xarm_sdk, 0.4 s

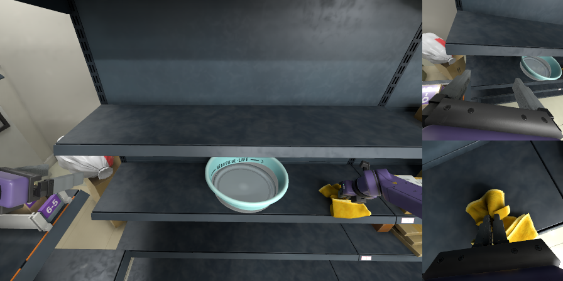R 655 -535 779, 49 -11 -86, -22 -98 0, 9. L 464 356 1077, 83 -22 -52, -26 -97 0, 94. Base. Head 0 34. Camera 138 0 1398, 82 0 -57, 0 -100 0
right.set_servo_cartesian([654.6, -534.7, 778.8, -179.9, -30.4, -12.5])
right.set_gripper_position(85)
left.set_servo_cartesian([463.9, 356.4, 1077.2, 180.0, -58.9, -14.9])
left.set_gripper_position(850)
base.move(0.0, 0.0, 0.0)
head.move(0.0, 34.5)

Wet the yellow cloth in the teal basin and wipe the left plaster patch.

right.set_servo_cartesian([574.6, -499.3, 780.1, -179.2, -32.8, -11.2])
right.set_gripper_position(45)
left.set_servo_cartesian([463.9, 356.5, 1077.1, 180.0, -58.9, -14.9])
